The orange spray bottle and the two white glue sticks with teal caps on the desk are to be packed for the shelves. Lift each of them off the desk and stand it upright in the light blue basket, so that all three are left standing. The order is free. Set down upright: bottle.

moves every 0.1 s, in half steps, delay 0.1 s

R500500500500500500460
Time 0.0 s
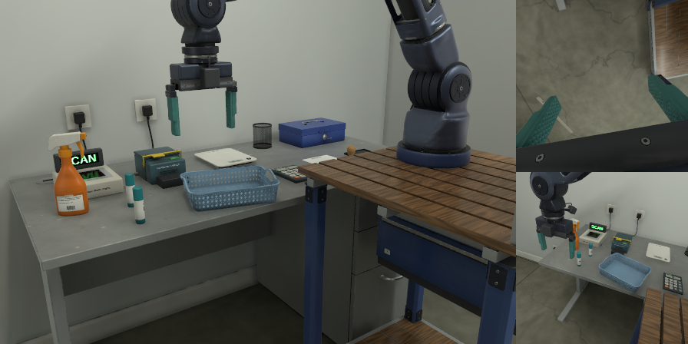C517 R474547469500600500584500555110e561423530

R486510515500500500460
R463524537500500500460
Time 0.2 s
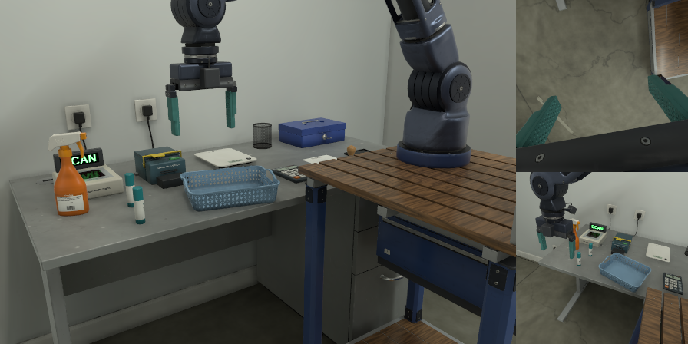C517 R473547469500600500584500555107e561423530

R440538562500500500460
R428546575500500500475
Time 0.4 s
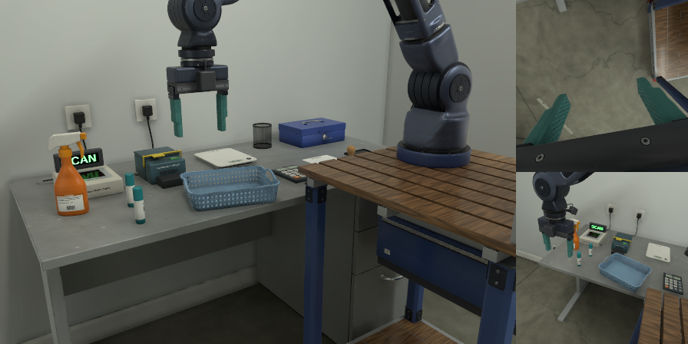C517 R470549472500600500584500555074e560424530

R422548581
R420552582
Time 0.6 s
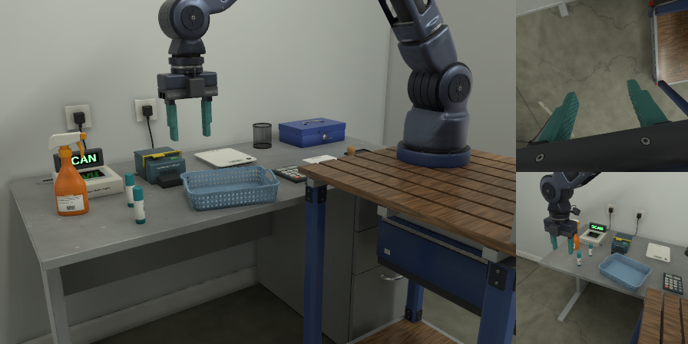C517 R462555481500600500584500555060e553427533

R420552582
R420552582
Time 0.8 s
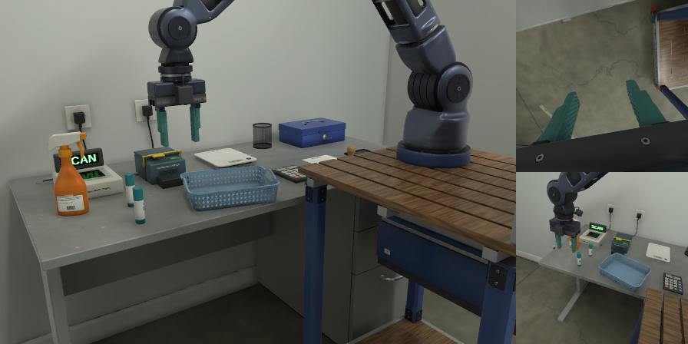C517 R457558486500600500584500555060e550429534

R420552585
R420550585
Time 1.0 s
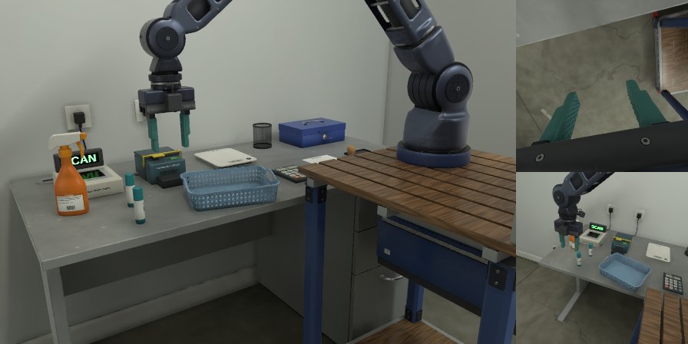C517 R450562493500600500584500555060e545432535

R420552585
R420550582
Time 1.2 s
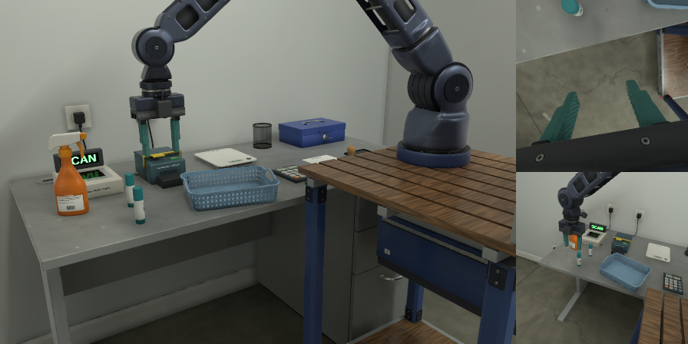C517 R443567500500600500584500555060e540436538

R420552582
R422554581
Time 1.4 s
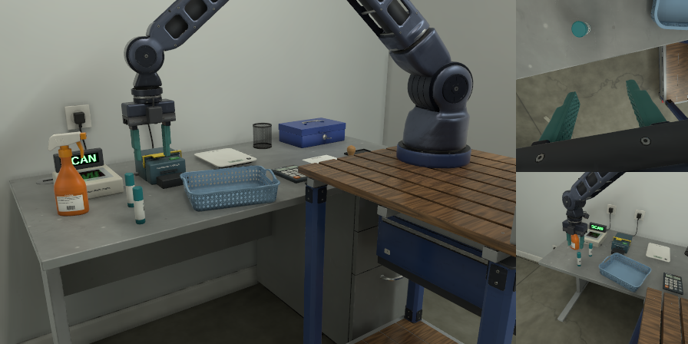C517 R436571507500600500584500555060e534440540

R431554573
R443550560
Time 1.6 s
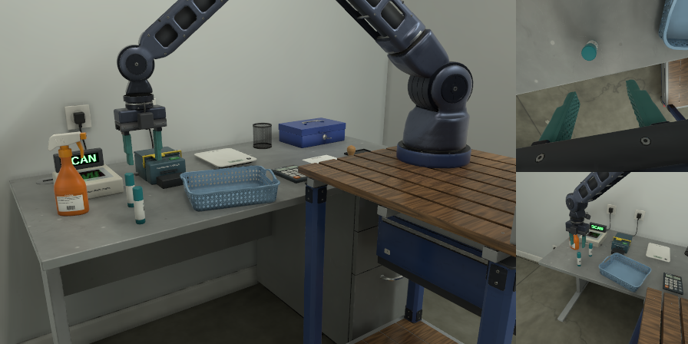C517 R428577516500600500584500555060e526447544

R462538538
R479522521
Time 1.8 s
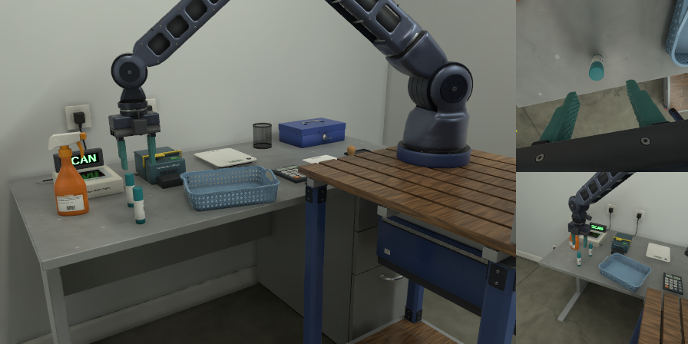C517 R424581520500600500584500555060e523451546

hold
hold
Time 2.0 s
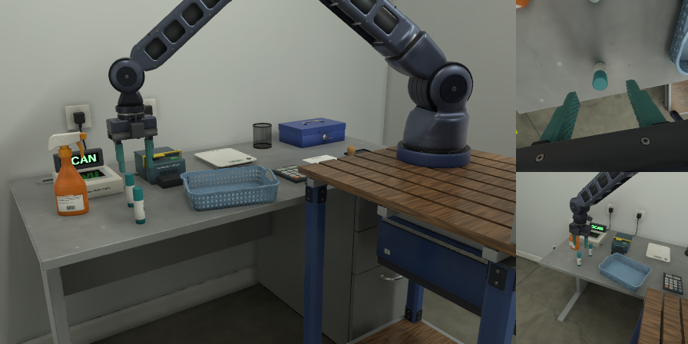C517 R423582521500600500584500555060e522451546

hold
R502504499
R500530494
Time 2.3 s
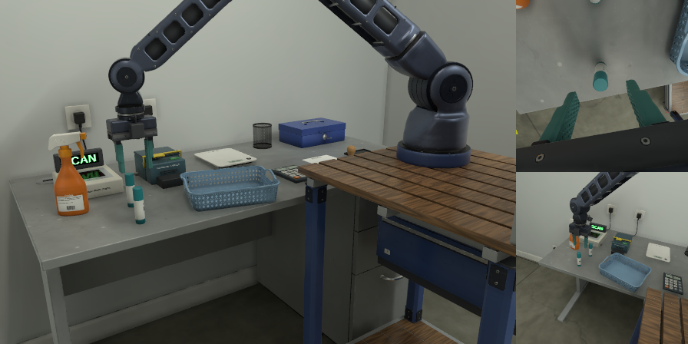C517 R423582521500600500584500555060e522452546

R502562490
R502592487
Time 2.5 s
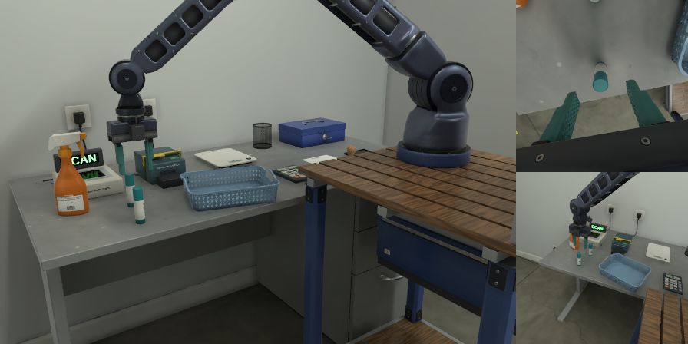C517 R423585520500600500584500555060e522452546

R502604487
R501604492
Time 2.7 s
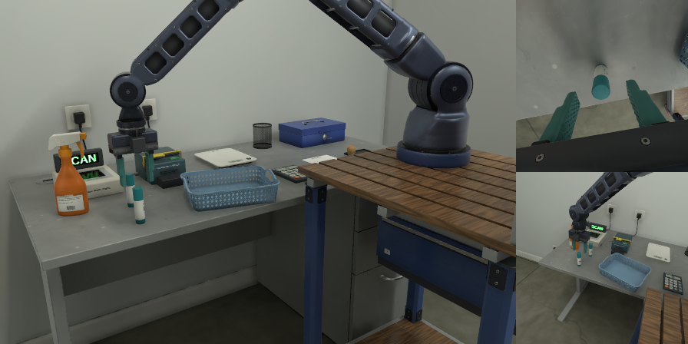C517 R423593519500600500584500555060e519456545

R500592494
R499574498
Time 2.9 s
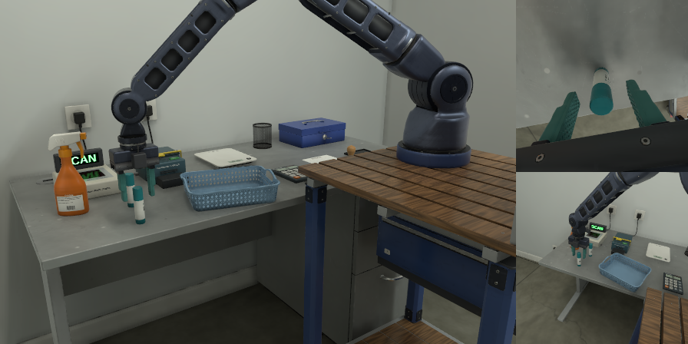C517 R423604518500600500584500555060e514463543

R500556500
R500532500
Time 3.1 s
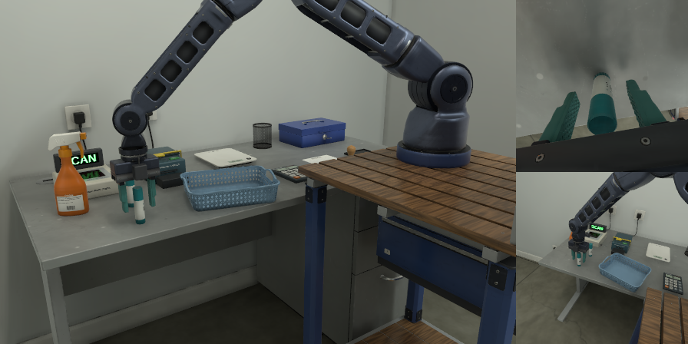C517 R423610518500600500584500555060e512466542

R500514500
R500502500
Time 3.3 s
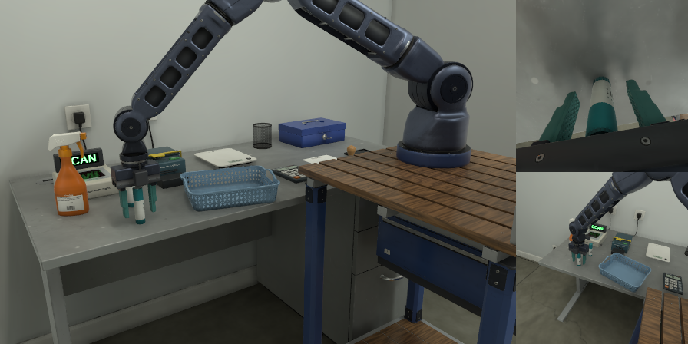C517 R423611518500600500584500555060e512467542

hold
hold
R500500500500500500460
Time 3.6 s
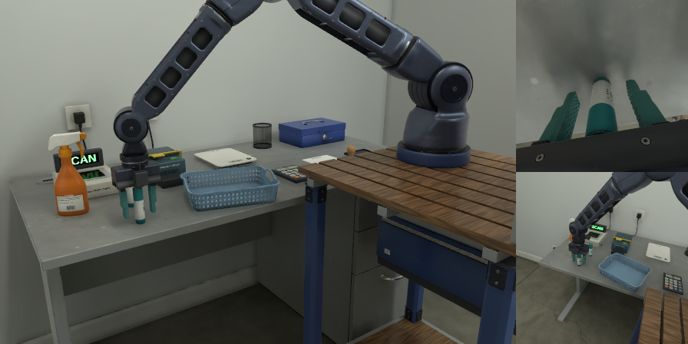C517 R423611518500600500584500555060e512467542

R500500500500500500460
R500500500500500500460
hold
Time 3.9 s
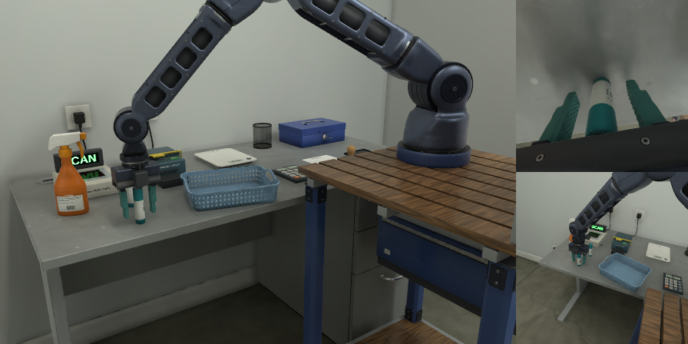C517 R423611518500600500584500555054e512467542

R500500500500500500460
R500498500500500500476
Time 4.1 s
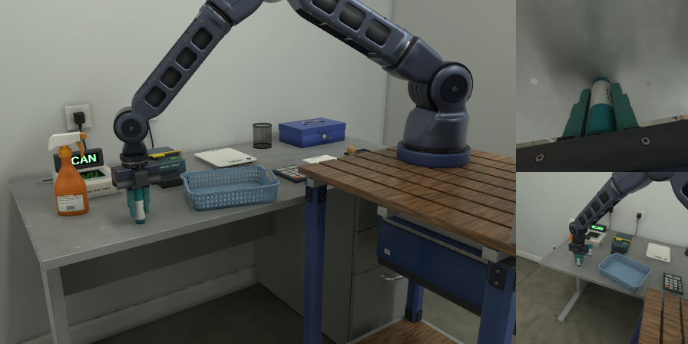C517 R423611518500600500584500555024e512467542

hold
hold
R500500500
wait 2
R500464500
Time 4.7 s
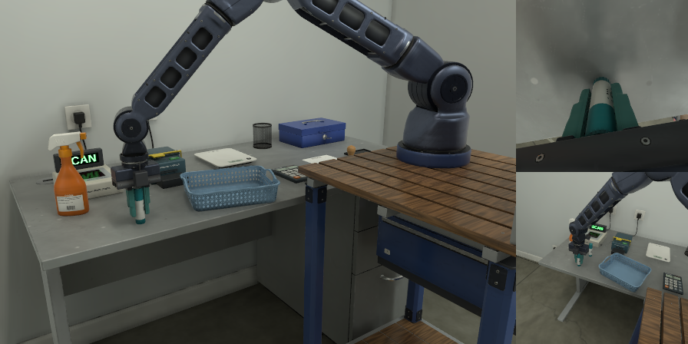C517 R423611518500600500584500555024e512467542

R501426502
R505392503
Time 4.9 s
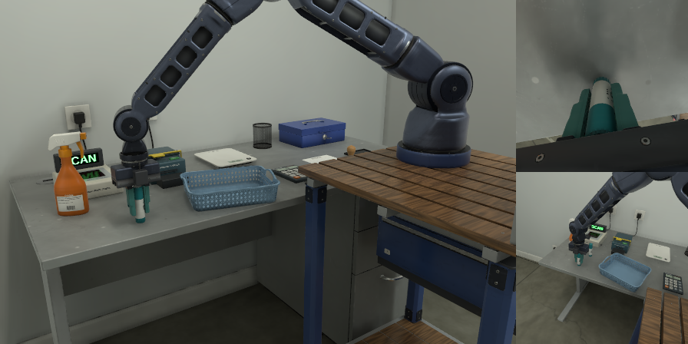C517 R423609518500600500584500555024e512467542

R515386511
R533394527
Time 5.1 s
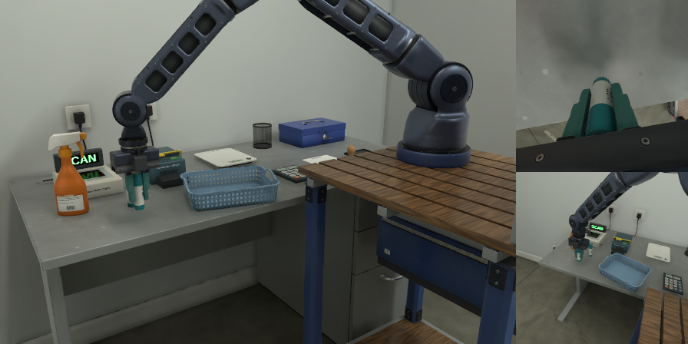C517 R424597519500600500584500555024e517458544

R556412544
R578440560
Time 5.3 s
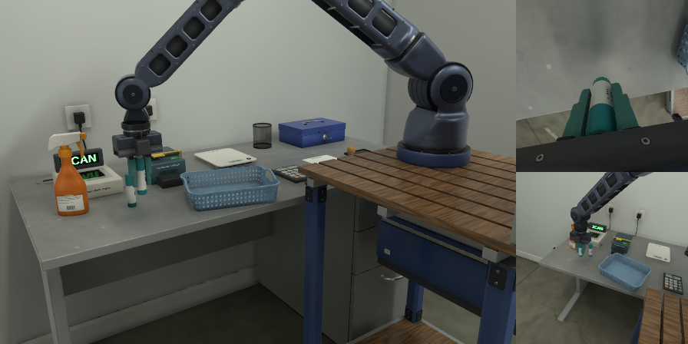C517 R426590521500600500584500555024e520455545

R590468568
R597488573
